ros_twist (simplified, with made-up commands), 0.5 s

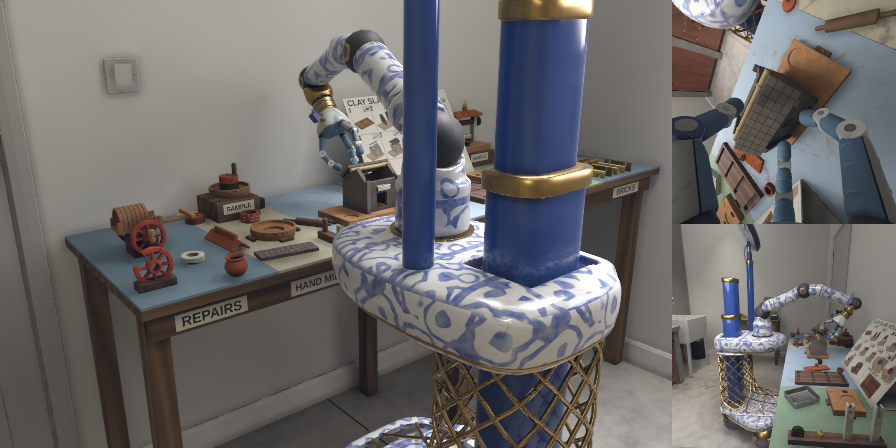R 510 -147 131, -60 0 -80, 80 -1 -60, 61, tips 0 -58 146, 25 14 147, -24 14 147. Base. Camera -738 807 442, 77 -56 -29, -59 -80 -3

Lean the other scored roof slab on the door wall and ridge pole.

twist: {linear: {x: -0.058, y: 0.222, z: 0.019}, angular: {x: -0.07, y: -0.51, z: -0.11}}
gripper: {position: 0.061}
thumb: {thumb_x: 0.000, thumb_y: 0.000, thumb_z: 0.000}
index: {index_x: 0.000, index_y: 0.000, index_z: 0.000}
middle: {middle_x: 0.000, middle_y: 0.000, middle_z: 0.000}
cmd_vel: {linear: {x: 0.000, y: 0.000}, angular: {z: 0.000}}
